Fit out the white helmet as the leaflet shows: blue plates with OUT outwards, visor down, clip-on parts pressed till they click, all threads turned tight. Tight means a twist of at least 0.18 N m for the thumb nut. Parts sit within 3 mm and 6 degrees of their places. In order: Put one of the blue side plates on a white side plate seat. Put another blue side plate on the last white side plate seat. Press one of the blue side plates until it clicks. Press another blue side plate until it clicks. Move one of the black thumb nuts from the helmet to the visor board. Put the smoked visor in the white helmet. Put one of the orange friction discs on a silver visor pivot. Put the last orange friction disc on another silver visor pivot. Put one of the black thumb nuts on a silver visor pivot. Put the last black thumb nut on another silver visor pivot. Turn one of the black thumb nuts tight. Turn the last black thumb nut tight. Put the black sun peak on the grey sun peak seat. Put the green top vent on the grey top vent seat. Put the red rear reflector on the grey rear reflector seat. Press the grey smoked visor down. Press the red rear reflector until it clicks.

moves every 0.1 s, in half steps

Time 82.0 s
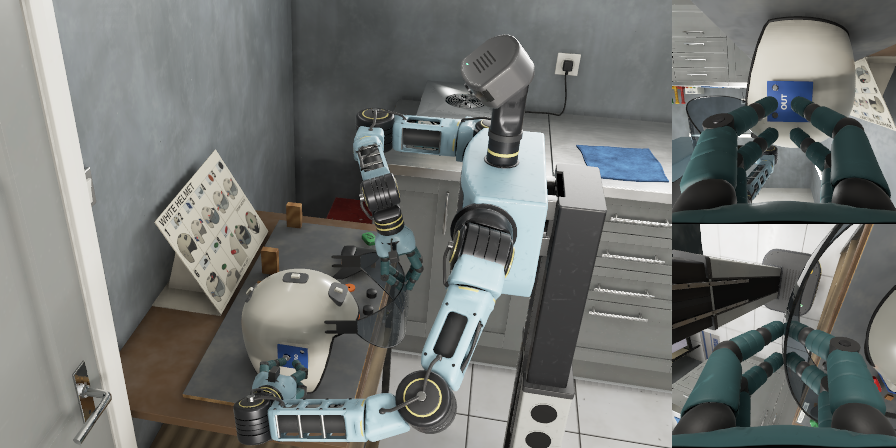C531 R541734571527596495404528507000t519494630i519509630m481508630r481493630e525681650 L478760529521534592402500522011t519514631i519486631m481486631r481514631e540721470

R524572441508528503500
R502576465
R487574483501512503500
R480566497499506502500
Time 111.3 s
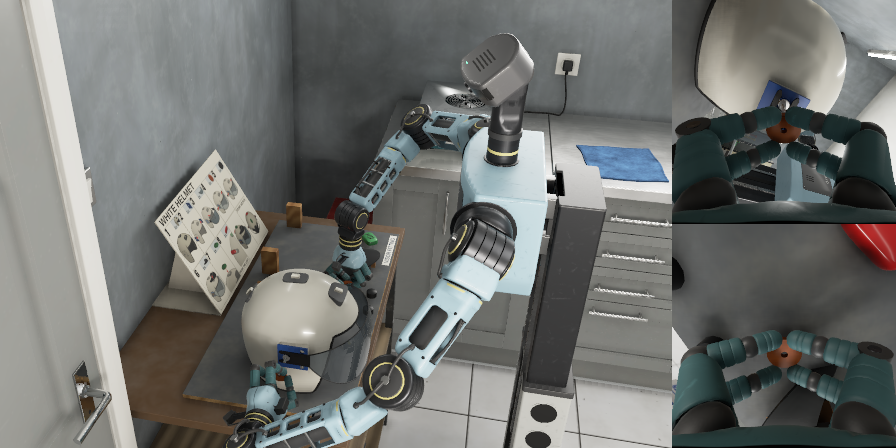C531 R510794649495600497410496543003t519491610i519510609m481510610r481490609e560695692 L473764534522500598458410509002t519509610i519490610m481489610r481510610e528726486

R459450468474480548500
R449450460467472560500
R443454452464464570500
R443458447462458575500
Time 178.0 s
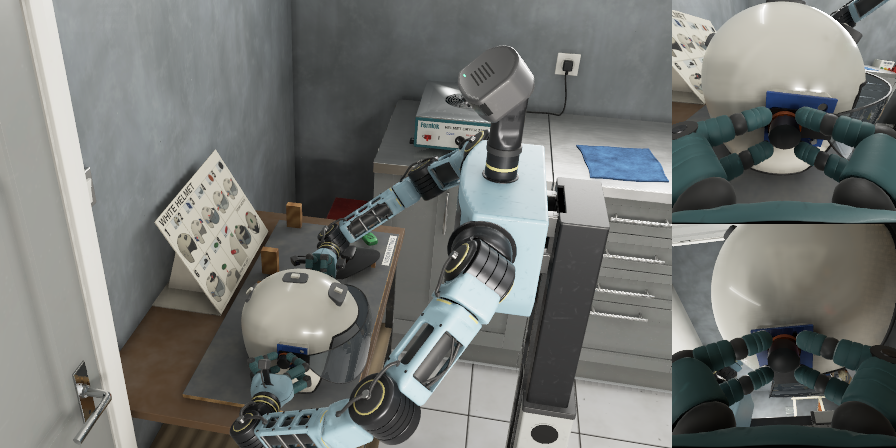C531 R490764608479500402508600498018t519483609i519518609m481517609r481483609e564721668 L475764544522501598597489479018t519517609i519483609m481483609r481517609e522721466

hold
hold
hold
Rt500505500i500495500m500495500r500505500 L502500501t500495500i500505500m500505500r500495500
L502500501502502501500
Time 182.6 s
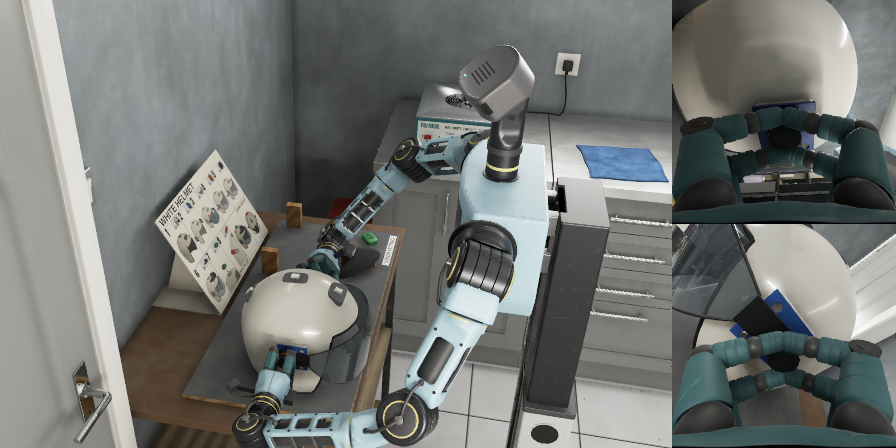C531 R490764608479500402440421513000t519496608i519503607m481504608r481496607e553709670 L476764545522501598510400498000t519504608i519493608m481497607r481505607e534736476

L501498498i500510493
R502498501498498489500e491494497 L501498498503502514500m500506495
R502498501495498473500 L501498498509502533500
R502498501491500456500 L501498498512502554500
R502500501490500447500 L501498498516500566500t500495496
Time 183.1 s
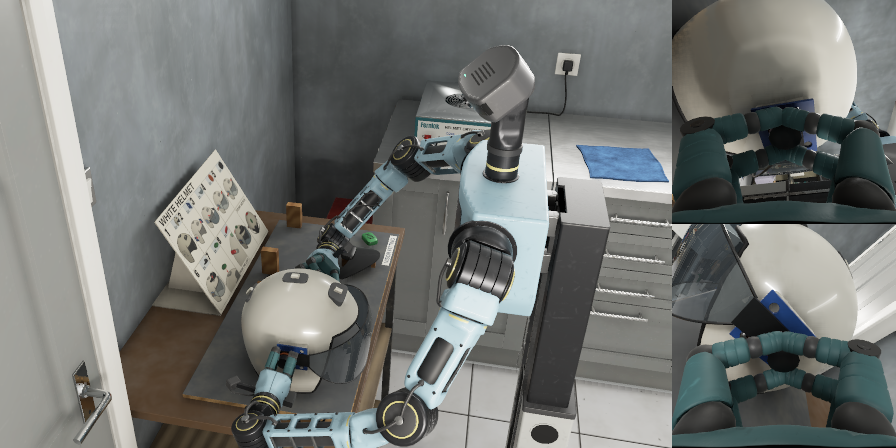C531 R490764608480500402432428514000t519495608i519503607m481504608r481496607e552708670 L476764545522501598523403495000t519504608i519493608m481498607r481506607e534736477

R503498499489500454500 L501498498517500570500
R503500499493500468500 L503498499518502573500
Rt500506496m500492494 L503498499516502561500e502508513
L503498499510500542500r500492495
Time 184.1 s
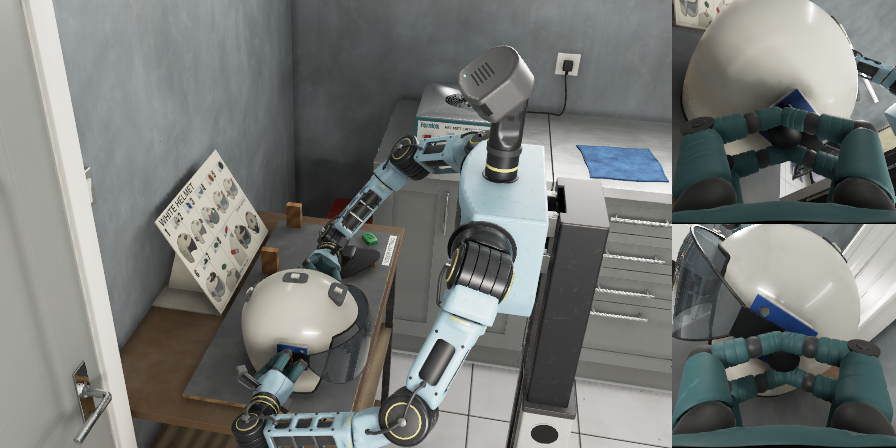C531 R490764608480500402419444517000t519495608i519502607m481505608r481497607e552707670 L476764545522501597563423486000t519503608i519493609m481499607r481506608e534738479

R503498499501500504500t500499500i500501500m500501500r500499500 L503498499499500496500t500510501i500495499m500489501r500507500
R503498499501500504500t500496500i500503500m500503500r500496500 Lt500516501i500488500m500482502r500514501
Rt500495500i500506500m500505500r500494500 Lt500517502i500488501m500480503r500514502
Rt500485500i500519501m500515500r500482501 Lt500514502m500482503r500512502
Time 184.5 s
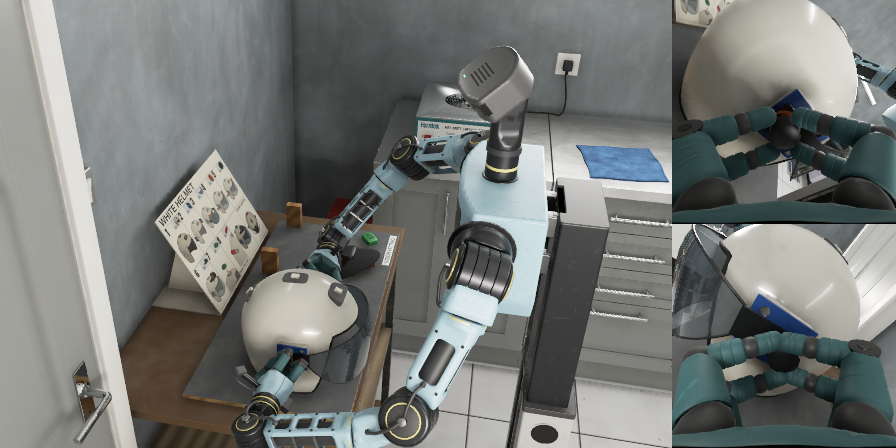C531 R490764608480500402420442516000t519492608i519503606m481507608r481496606e552707670 L475764545522500597561422486016t519517609i519484609m481486608r481516608e535738479

R502498501500500500500t500484500i500522502m500517500r500479502 Lt500505500m500492501r500505500
Ri500521502m500514500r500480502 Lt500501500m500499500r500501500
Rt500498500i500507501m500504500r500492501 Lt500498500m500502500
Rt500502501i500499501m500499501r500501501
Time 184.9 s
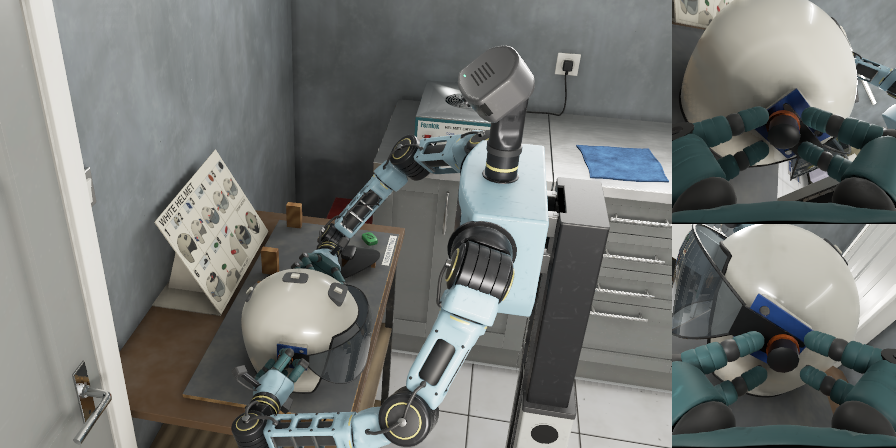C531 R490764608480500402420442517031t519477608i519524608m481523608r481476608e552707670 L476764545522500597561422486025t519521609i519480609m481479609r481521609e535738479

R503500499t500503501i500496501
hold
Rt500501500i500498500m500499500r500502500
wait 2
R505500504 L500498494
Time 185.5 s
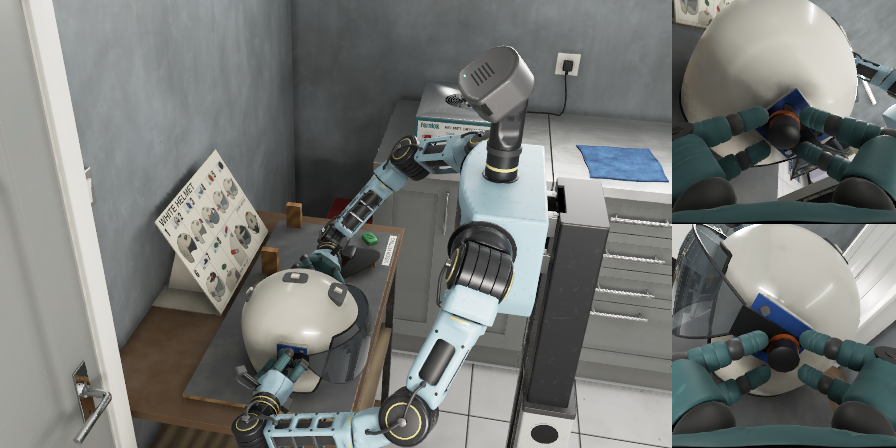C531 R490764608480500402420442517024t519480609i519520609m481520609r481480609e552707670 L476764545522500597561422486024t519520609i519480609m481480609r481520609e534738479

R505500510 L500498487
R508500520 L497498478
R509498529 L496500471
R510498536 L494500464
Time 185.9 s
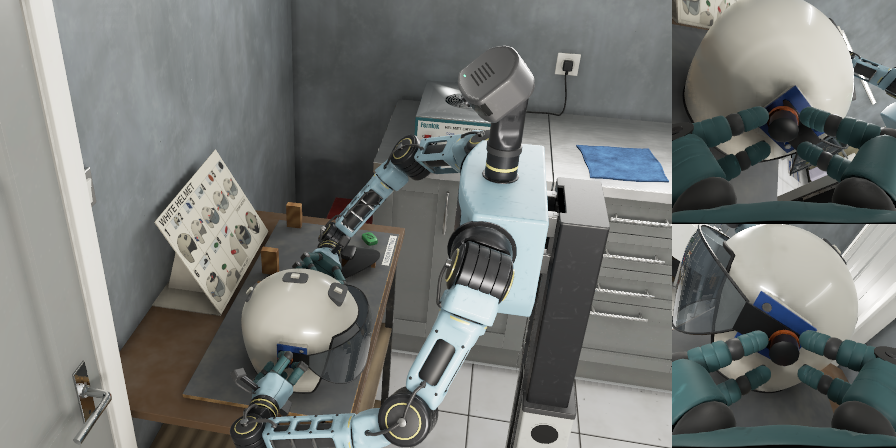C531 R490764610480500402420442517024t519480609i519520609m481520609r481480609e553707671 L475764542522500597561422486024t519520609i519480609m481480609r481520609e534737478

R510498538 L492498463
R510498531 L495498468
R509498522 L496498475
R506498513 L499498485
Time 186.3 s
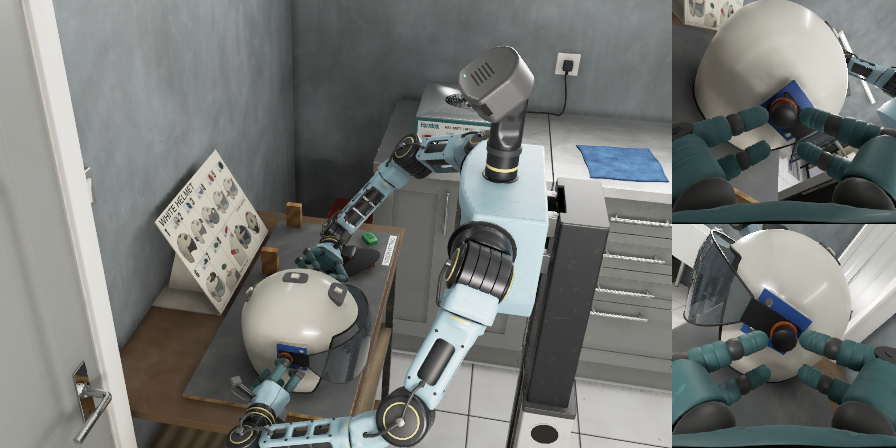C531 R491764616480500402420442516024t519480609i519520609m481520609r481480609e554707672 L474764537522500597561422486024t519520609i519480609m481480609r481520609e533736476

hold
hold
hold
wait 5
Lt500502503i500498503m500498503r500501503
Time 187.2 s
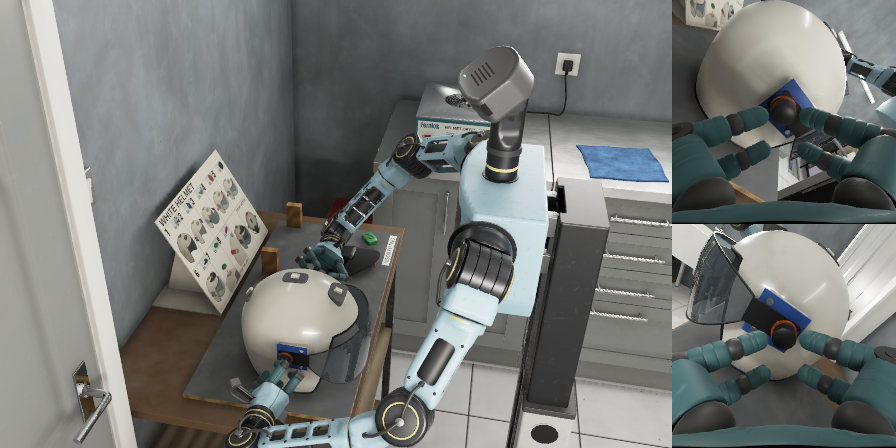C531 R492764617480500402420442516024t519480609i519520609m481520609r481480609e554707672 L474764536522500597561422486024t519520609i519480609m481480609r481520609e533736476

Lt500511513i500489513m500489513r500511513
Lt500526520i500472521m500472521r500528521
Lt500535518i500462519m500462519r500539519
Lt500533509i500466510m500466510r500534510
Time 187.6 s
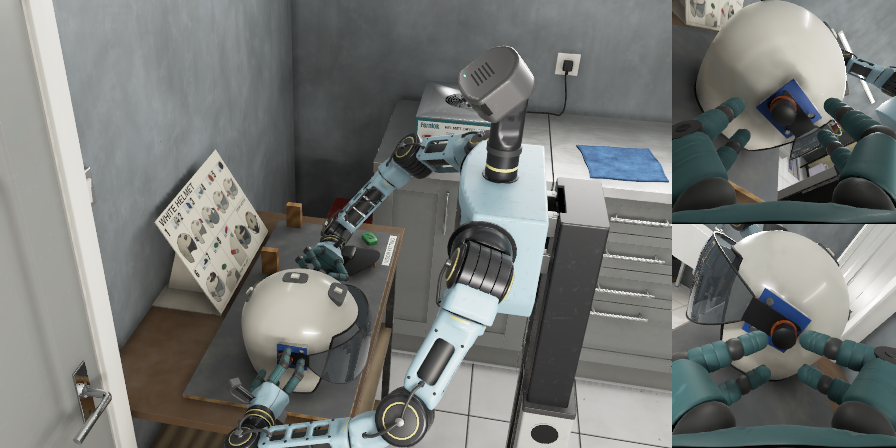C531 R492764617480500402420442516024t519480609i519520609m481520609r481480609e554707672 L474764536522500597561422486086t519552631i519449631m481449631r481551631e533736476

Li500478502m500478502r500522502
Lt500509499
hold
hold
Rt500498503i500502503m500501503r500498503
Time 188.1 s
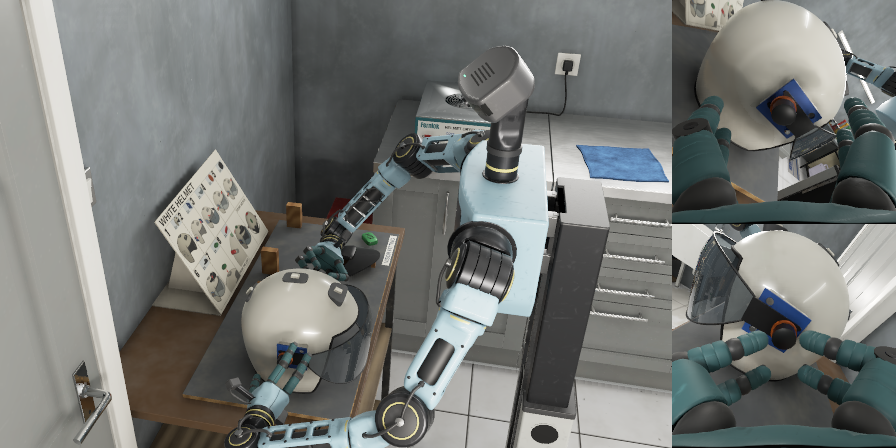C531 R492764617480500402420442517024t519480609i519520609m481520609r481480609e554707672 L474764536522500597561422486112t519566631i519434631m481434631r481566631e533736476

Rt500489513i500511513m500511513r500489513
Rt500474520i500528521m500528521r500472521
Rt500465518i500538519m500539519r500462519
Rt500467508i500534510m500534510r500466510
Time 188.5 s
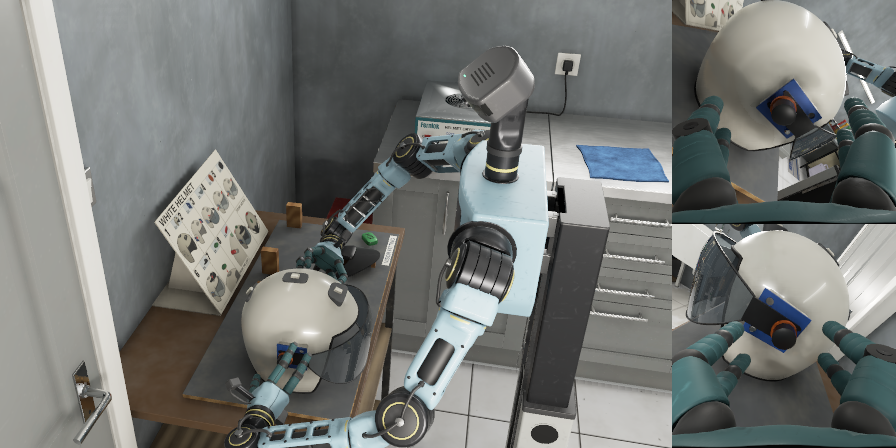C531 R492764616480500402420442517086t519448631i519551631m481551631r481449631e554707672 L474764536522500597561422486112t519566631i519434631m481434631r481566631e533736476

Ri500522502m500522502r500478502
Rt500491499
hold
hold
R503498503504496508500t500513500i500488500m500488500r500512500
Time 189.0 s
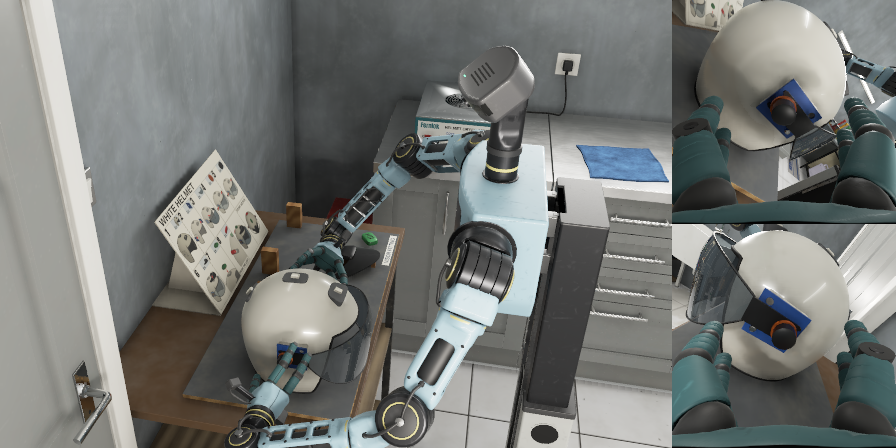C531 R492764617480500402420442517112t519434631i519566631m481566631r481434631e554707672 L474764536522500597561422486112t519566631i519434631m481434631r481566631e533736476

R507498509509494516500
R513496516514488531500t500512500i500489500m500489500r500511500
R519496524522484544500t500511499i500490499m500490499r500511499e493482506
R522496532528476557500t500511500i500490500m500490500r500511500
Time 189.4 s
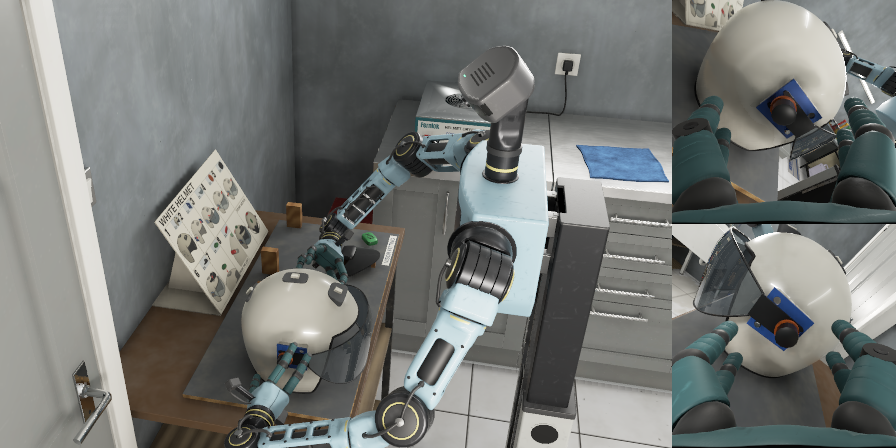C531 R493764619484504401428431509086t519450631i519552632m481553632r481448631e554705672 L474764536522500597561422486112t519566631i519434631m481434631r481566631e533736476

R527496537533470567500t500505500i500490500m500490500r500510500
R527496542535466573500t500504500i500496500m500496500r500505500
R528496544534462576500t500502500i500496500m500496500r500504500
R526494546532460576500t500503500i500498500m500498500
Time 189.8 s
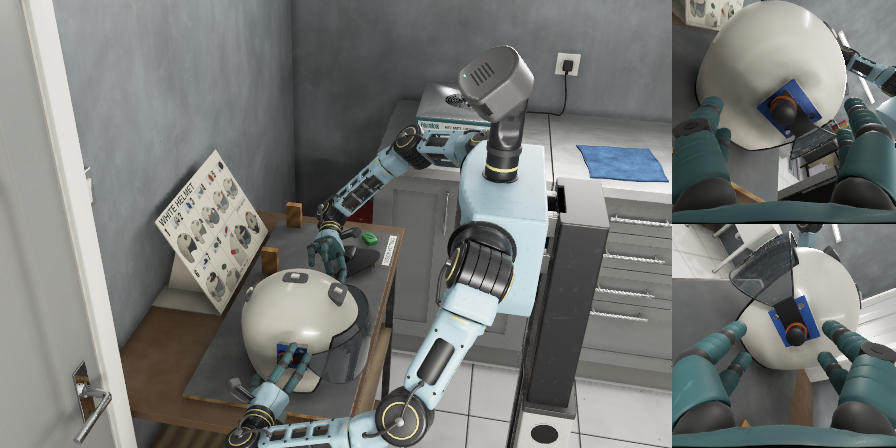C531 R497764625497518402460410485071t519457631i519544632m481545631r481456631e555701675 L474764536522500597561422486112t519566631i519434631m481434631r481566631e533736476

R525494548529456577500t500507500i500490500m500490500r500510500
R523496549528454574500t500503500i500497500m500497500r500504500
R523496549528450574500t500498500i500500499m500500499r500499500
R523498549527448572500
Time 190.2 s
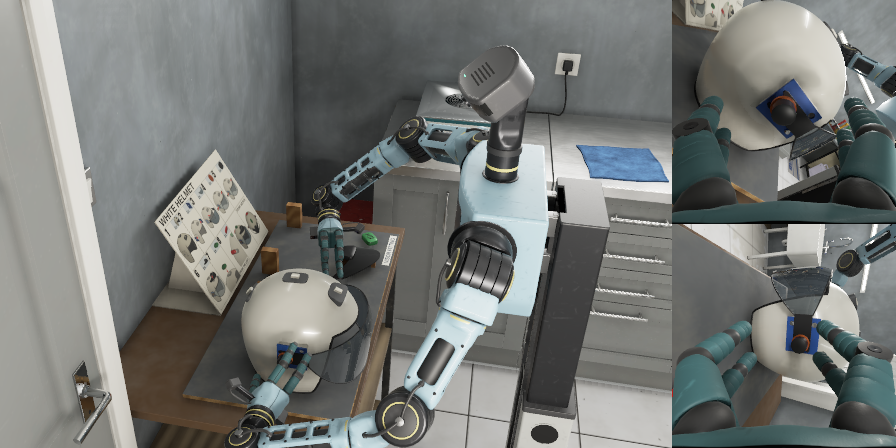C531 R501764633509535407506406466063t519461631i519540631m481540631r481462631e556697676 L474764536522500597561422486112t519566631i519434631m481434631r481566631e533736476

R523498549525446571500i500502500m500502500
R522498551521442570500m500501500
R522498551520438567500i500501500e501472504
R519498552519436564500e499474504
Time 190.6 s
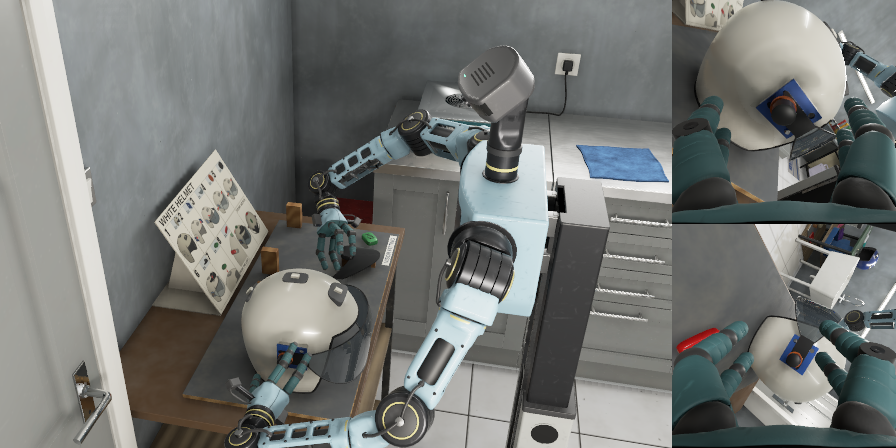C531 R504764641520551416551422464068t519458631i519542631m481542631r481459631e557693678 L474764536522500597561422486112t519566631i519434631m481434631r481566631e533736476

R519498552518434562500e501474504
R519498554514432561500e501478504
R519498554513428558500
R518498556512426555500
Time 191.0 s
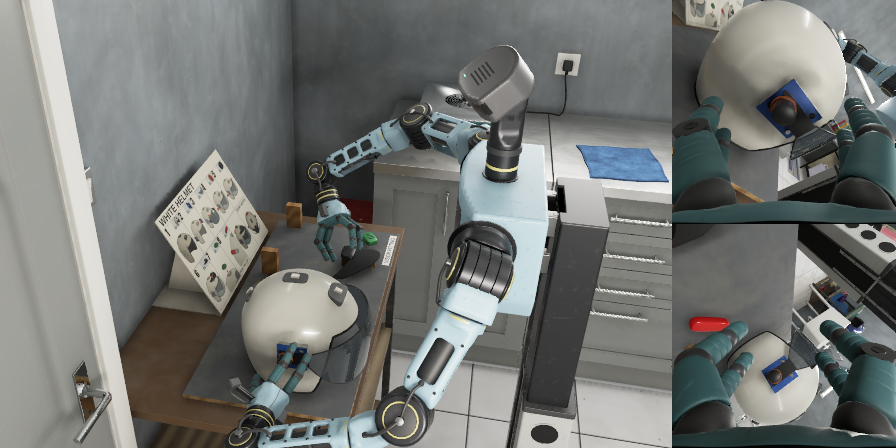C531 R507764649527564428581444480068t519458631i519542631m481542631r481459631e558689679 L474764536522500597561422486112t519566631i519434631m481434631r481566631e532735476

R516498555513424552500
R515498557512422549500
R514500554511420546500
R514500556508418543500
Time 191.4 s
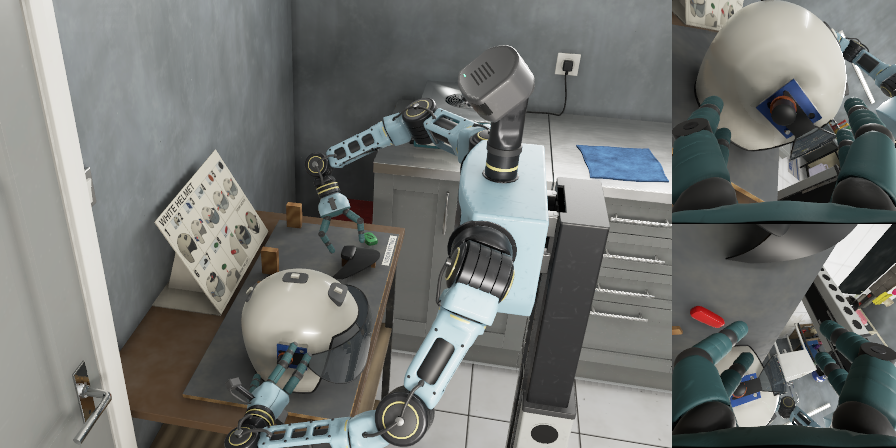C531 R510765660533578448594473520068t519458631i519542631m481542631r481459631e559686680 L474764536522500597561422486112t519566631i519434631m481434631r481566631e533735476

R514500554507416539500
R512500554506414536500
R512500554505414534500
R511500551504412529500
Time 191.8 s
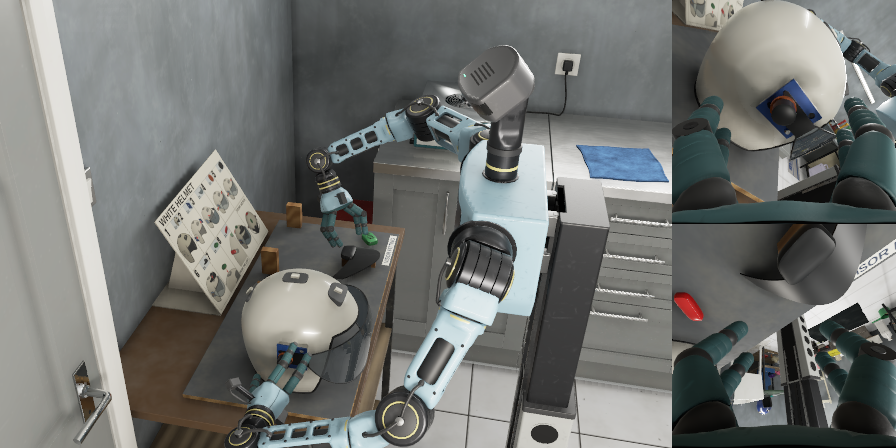C531 R511765669536587466579491561068t519458631i519542631m481542631r481459631e561684681 L474764536522500597561422486112t519566631i519434631m481434631r481566631e533735476

R510502548503412527500e505488504
R509508544503416522500e506486502
R508514537501422520500
R507520528501436515500
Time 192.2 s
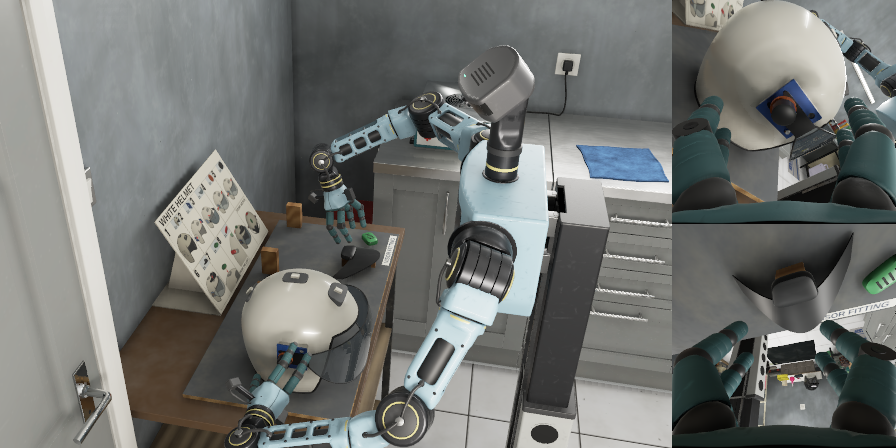C531 R512766677535592484544499590068t519458631i519542631m481542631r481459631e563683682 L474764536522500597561422486112t519566631i519434631m481434631r481566631e533736476

R506524519502450511500
R504526512502468507500
R504524506501482503500
R502516501
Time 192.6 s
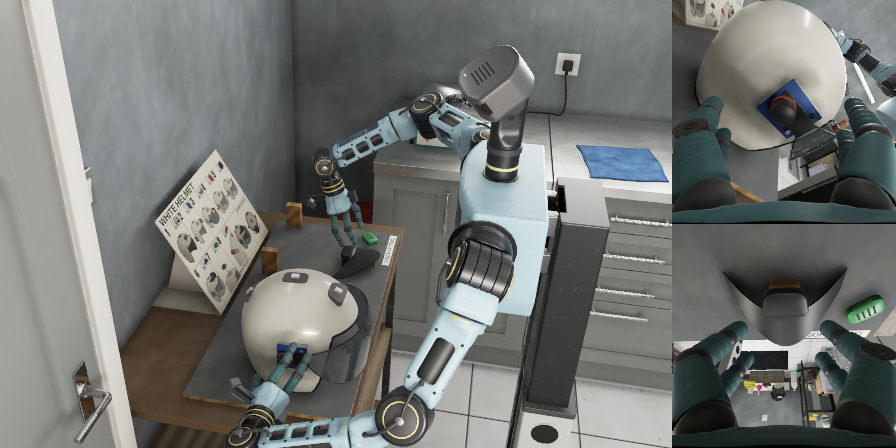C531 R513771680533594492522500597068t519458631i519542631m481542631r481459631e563683682 L474764536522500597561422486112t519566631i519434631m481434631r481566631e532735476

hold
hold
hold
hold
R504506499
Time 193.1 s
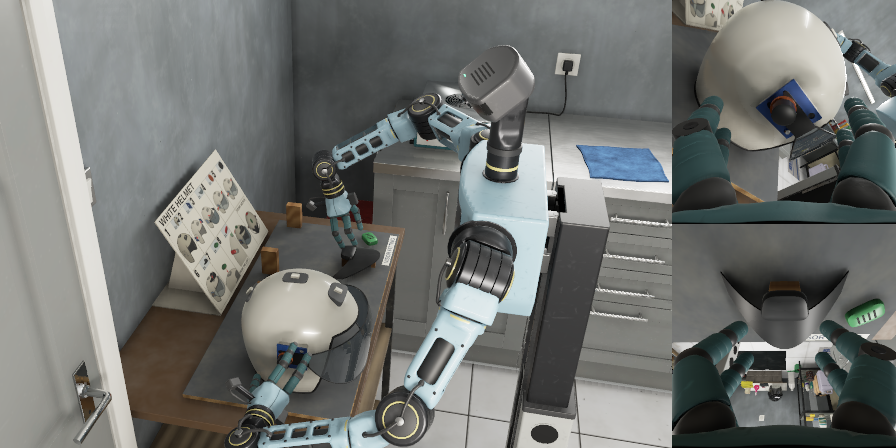C531 R513772680534594493521500598068t519458631i519542631m481542631r481459631e562684682 L474764536522500597561422486112t519566631i519434631m481434631r481566631e532735476

R504514499
R506526500
R506536500
R506542500
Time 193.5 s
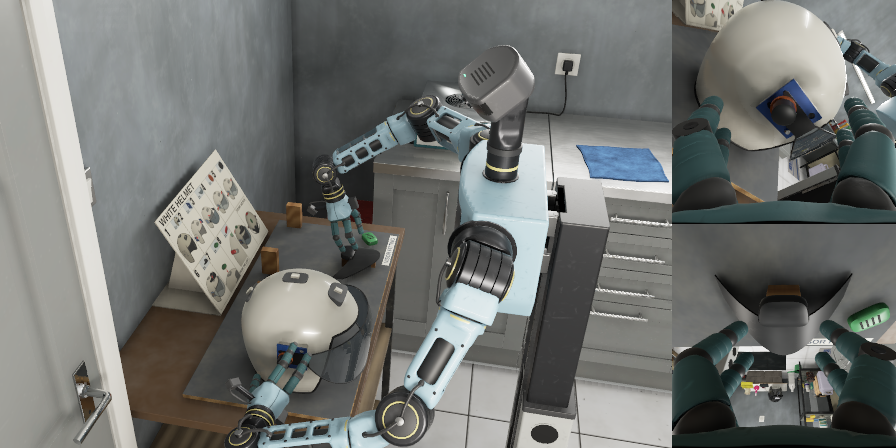C531 R514776680534594493521500598068t519458631i519542631m481542631r481459631e562685682 L474764536522500597561422486112t519566631i519434631m481434631r481566631e532735476

R507544498
R504538499
R503530497
R503520499
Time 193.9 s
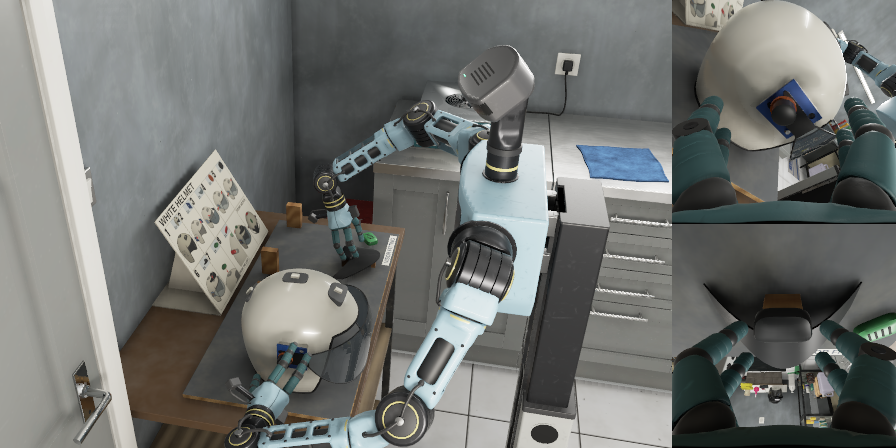C531 R514782680534594493521500598068t519458631i519542631m481542631r481459631e560688680 L474764536522500597561422486112t519566631i519434631m481434631r481566631e533735476

R501512498
hold
R503502499
hold
hold
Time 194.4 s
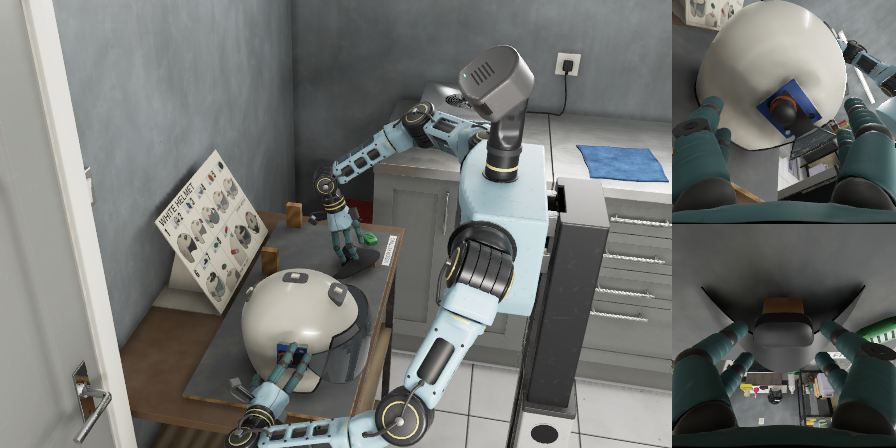C531 R514783680534594493521500598068t519458631i519542631m481542631r481459631e559689680 L474764536522500597561422486112t519566631i519434631m481434631r481566631e533735476

Rt500505500i500495500m500495500r500505500
hold
Rt500505500i500495500m500495500
Rt500505500i500495500m500495500r500505500
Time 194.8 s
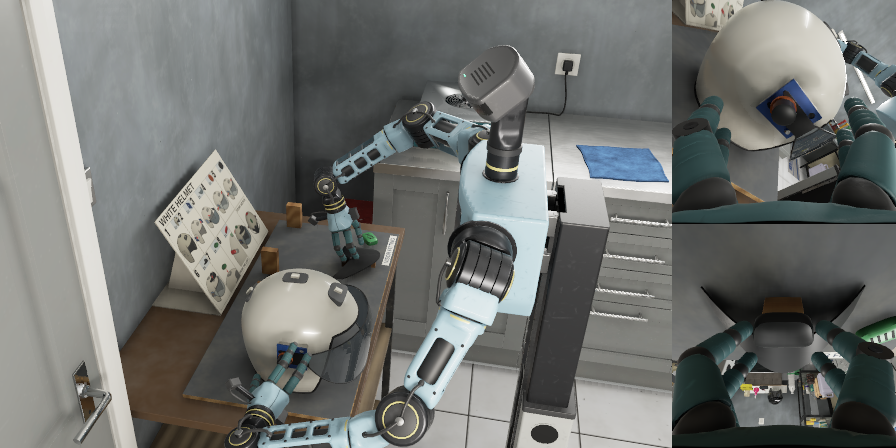C531 R514783680534594493521500598058t519463631i519538631m481537631r481463631e559689680 L474764536522500597561422486112t519566631i519434631m481434631r481566631e532735476

Rt500505500i500495500m500495500r500505500
Rt500505500i500495500m500495500r500505500
Rt500499500i500499500m500495500r500505500
Rt500499500i500501500m500495500r500505500
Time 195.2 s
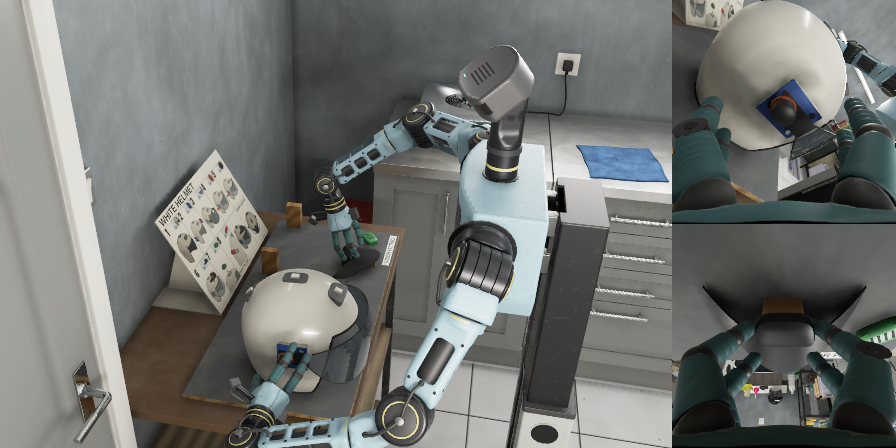C531 R514783680534594493521500598054t519465631i519536631m481532631r481468631e559689680 L474764536522500597561422486112t519566631i519434631m481434631r481566631e532735476

Rm500495500r500505500
Rm500495500r500505500
Rm500495500r500506500
Rm500495500r500506500
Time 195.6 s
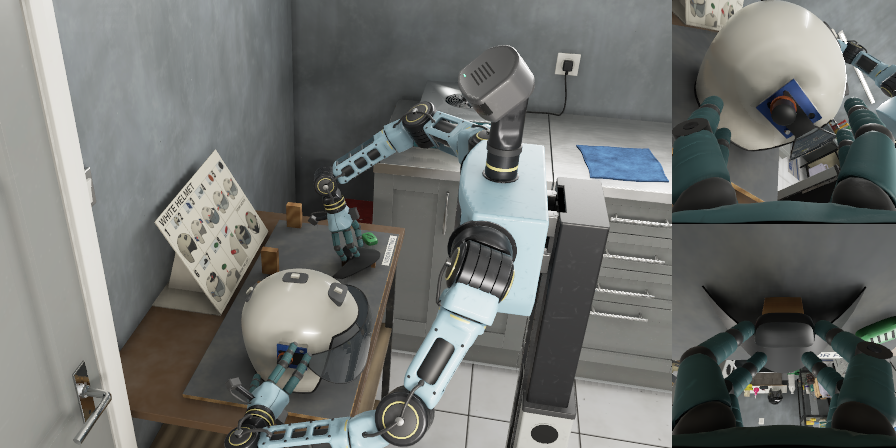C531 R514783680534594493521500598056t519464631i519537631m481526631r481474631e559689680 L474764536522500597561422486112t519566631i519434631m481434631r481566631e532735476

Rm500495500r500506500
Rm500495500r500506500
Rm500495500r500506500
Rm500495500r500506500
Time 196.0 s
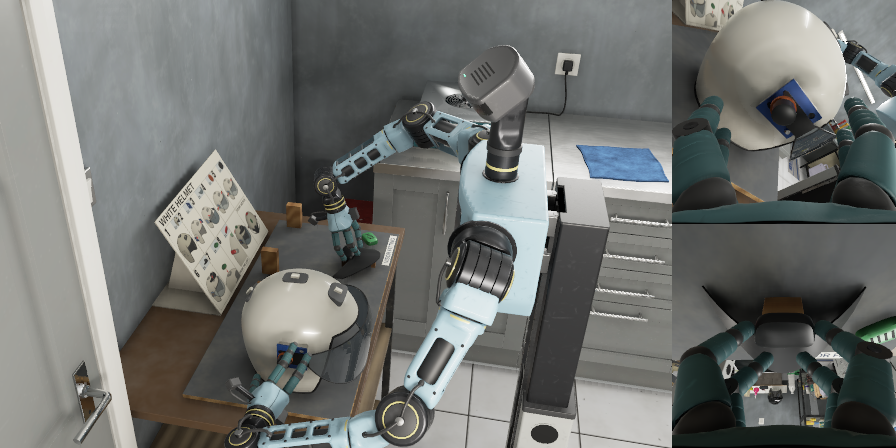C531 R514783680534594493521500598056t519464631i519537631m481520631r481481631e559689680 L474764536522500597561422486112t519566631i519434631m481434631r481566631e532735476

Rm500495500r500506500
Rm500495500r500506500
Rm500495500r500506500
Rm500495500r500506500
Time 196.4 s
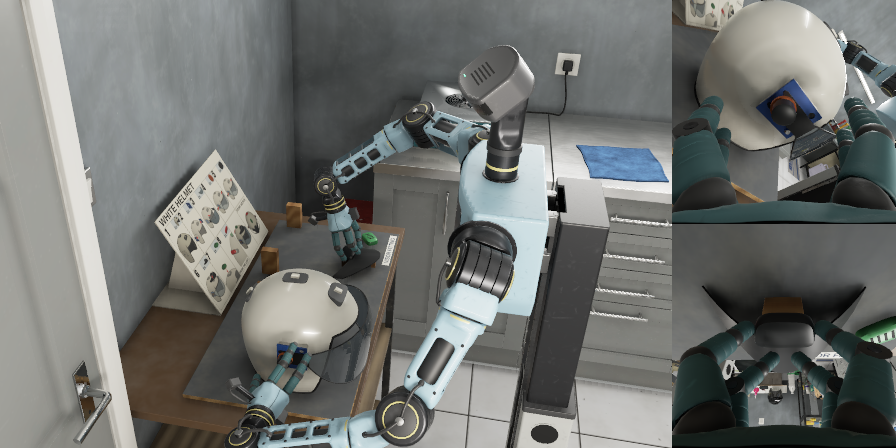C531 R514783680534594493521500598056t519464631i519537631m481515631r481488631e559689680 L474764536522500597561422486112t519566631i519434631m481434631r481566631e532735476

Rm500495500r500506500
Rm500495500r500506500
Rm500495500r500505500
Rm500495500
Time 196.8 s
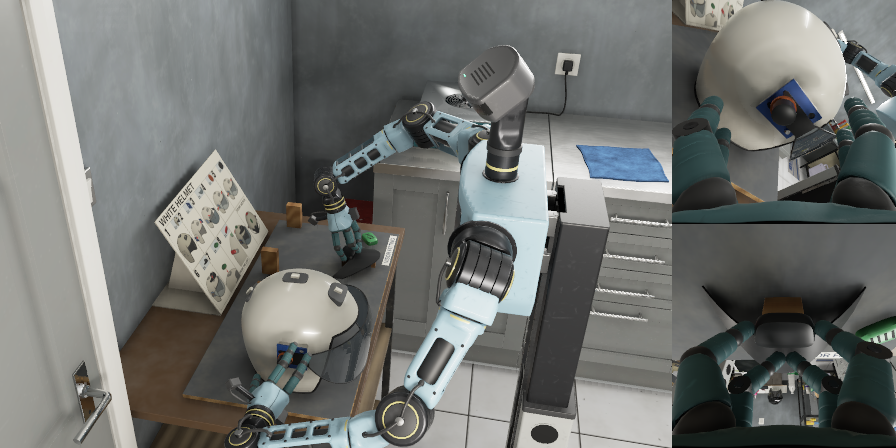C531 R514783680534594493521500598056t519464631i519537631m481509631r481494632e559689680 L474764536522500597561422486112t519566631i519434631m481434631r481566631e532735476

Rm500495500
Rt500505499i500493499m500493497r500508496
Rt500515498i500478496m500481490r500521489
Rt500522494i500466490m500472481r500530479
Rt500521495
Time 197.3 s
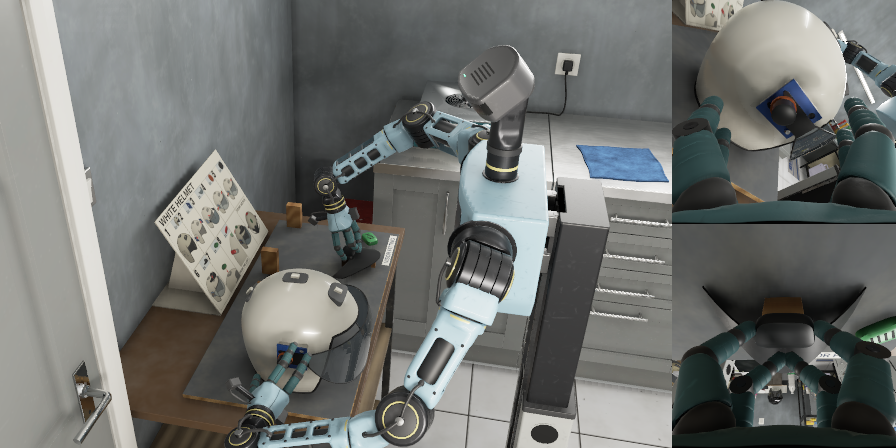C531 R514783680534594493521500598051t519467631i519534631m481507631r481496631e559689680 L474764536522500597561422486112t519566631i519434631m481434631r481566631e532735476

Rt500522494i500466489m500471481r500530479
Ri500465489r500531479
Rt500522494i500464488m500470480r500531478
Rt500523494i500463488m500469479r500532478
Rr500532477
Ri500462487m500468478r500533476
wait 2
R503492499
R501484498
R501470492
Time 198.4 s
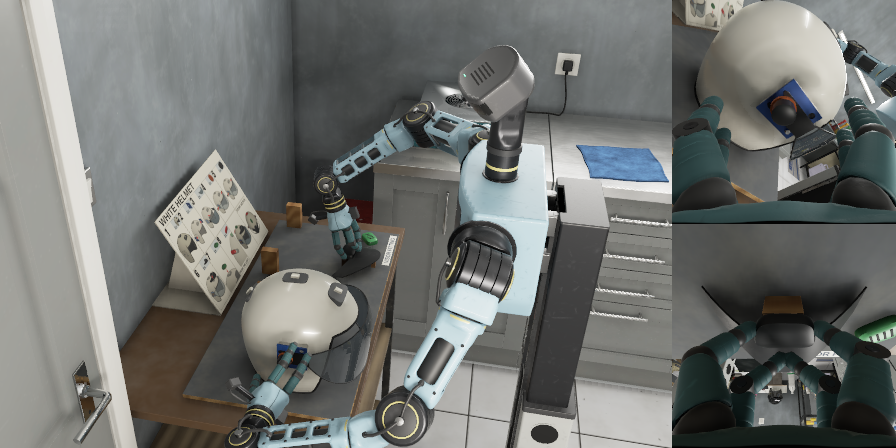C531 R514782680533594493521500598050t519468630i519534631m481506631r481497631e560688680 L474764536522500597561422486112t519566631i519434631m481434631r481566631e532735476

R500454483498498499500
R496434464495496496500
R495418445490494492500
R490404422487492489500
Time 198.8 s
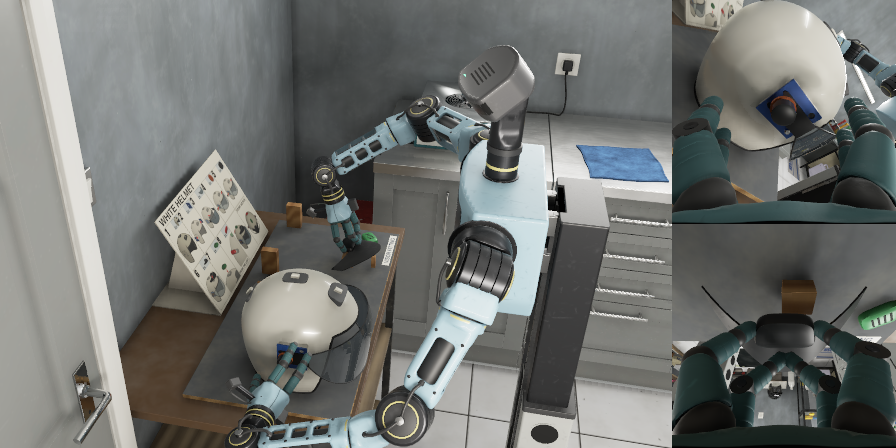C531 R513772675535593491519502598050t519468630i519534631m481506631r481497631e561685681 L474764536522500597561422486112t519566631i519434631m481434631r481566631e532735476

R489398402485488488500
R487394389483486487500e476466491
R488394381483484489500e473464486
R492396378482482491500
